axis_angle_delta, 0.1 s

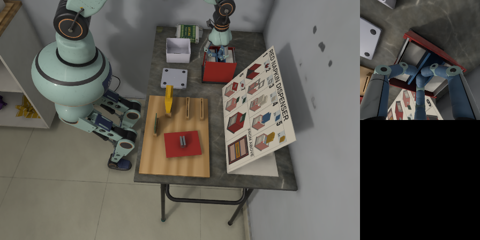R 533 67 120, 8 1 -100, 100 2 8, 8, tips 0 -15 133, 9 6 133, -8 6 133. Base. Camera 373 -838 901, 1 57 -82, 100 5 4

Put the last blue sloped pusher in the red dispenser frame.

position: -0.1 -0.1 1.1; rotation: 0.14 -0.99 0.00 0.1; gripper: 1.0; thumb: 0.0 0.0 0.0; index: 0.1 0.0 0.0; middle: -0.2 0.0 0.0
base: 0.0 0.0 0.0
